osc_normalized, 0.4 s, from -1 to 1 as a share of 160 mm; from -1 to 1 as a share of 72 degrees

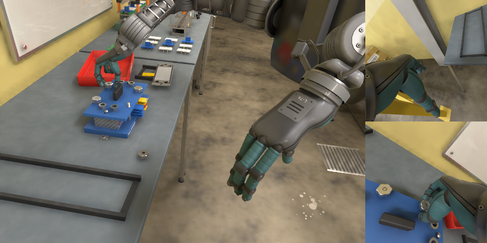R 525 -434 87, 0 1 -100, 62 -78 -1, 34, tips 15 22 125, 24 72 126, 6 72 126, -10 40 66. L 496 235 229, 0 0 -100, -100 0 0, 96, tips 15 12 123, 21 -106 124, 4 -106 125, -12 -107 122. Base. Camera 792 433 533, -46 -69 -56, -85 53 5

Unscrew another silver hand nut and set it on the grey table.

[-0.002, 0.001, 0.006, -0.007, 0.006, -0.469, 0.79, 0.003, 0.028, 0.000, 0.000, -0.062, 0.001, 0.000, -0.051, 0.000, 0.000, 0.000, 0.000, 0.000, 0.000, 0.000, 0.000, 0.000, 0.000, -1.00, 0.000, 0.000, 0.000, 0.000, 0.000, 0.000, 0.000, 0.000, 0.000, 0.000, 0.000, 0.000, 0.000, 0.000, 0.000]
